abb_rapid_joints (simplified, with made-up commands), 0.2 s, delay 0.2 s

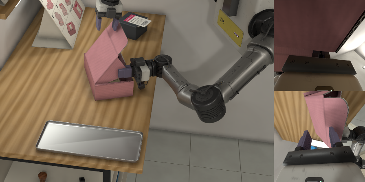R joints 117 20 -113 84 110 -77 -30, 592 -85 248, 12 0 -99, -99 5 -12, 54. L joints 66 27 -95 112 -26 -86 97, 570 51 115, 100 -2 -1, 2 100 -2, 2. Torso joints 274. Base. Camera 1013 1424 1123, -28 -75 -60, -95 31 5
T_ROB_R: MoveAbsJ [116.5,20.4,-113.5,84.3,110.2,-76.6,-29.7], v10, fine, tool0;
T_ROB_R: g_MoveTo 54.0;
T_ROB_L: MoveAbsJ [65.5,26.8,-94.9,112.3,-25.9,-86.5,97.3], v10, fine, tool0;
T_ROB_L: g_MoveTo 2.3;
Set_torso [273.6];
Set_base [0.0,0.0,0.0];

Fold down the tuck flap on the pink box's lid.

T_ROB_R: MoveAbsJ [115.5,22.3,-114.4,91.5,107.3,-73.4,-24.3], v150, fine, tool0;
T_ROB_L: MoveAbsJ [65.4,26.8,-94.9,112.4,-25.7,-86.8,97.1], v10, fine, tool0;
T_ROB_L: g_MoveTo 0.0;
Set_base [-0.1,-0.1,0.0];
